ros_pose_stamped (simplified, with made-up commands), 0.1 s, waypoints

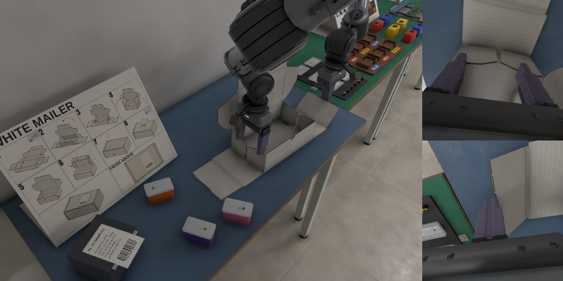R 27 -151 868, -1 -1 -100, 72 69 -2, 0. L 300 117 887, 0 2 -100, 69 -72 -1, 76. Base. Camera 372 843 1563, 4 -73 -68, -100 -6 0
right_pose: {position: {x: 0.0274, y: -0.1509, z: 0.8676}, orientation: {x: -0.393, y: -0.919, z: 0.008, w: 0.003}}
right_gripper: {position: 0.0000}
left_pose: {position: {x: 0.3000, y: 0.1169, z: 0.8868}, orientation: {x: -0.928, y: -0.372, z: -0.003, w: 0.007}}
left_gripper: {position: 0.0763}
base: {forward: 0.0000, left: 0.0000, turn_left: 0.000}

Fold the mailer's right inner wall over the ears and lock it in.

right_pose: {position: {x: 0.0087, y: -0.1720, z: 0.8376}, orientation: {x: -0.393, y: -0.920, z: 0.000, w: -0.009}}
left_pose: {position: {x: 0.2981, y: 0.1137, z: 0.8821}, orientation: {x: -0.927, y: -0.376, z: -0.001, w: 0.000}}
left_gripper: {position: 0.0758}
base: {forward: -0.0001, left: 0.0000, turn_left: 0.000}
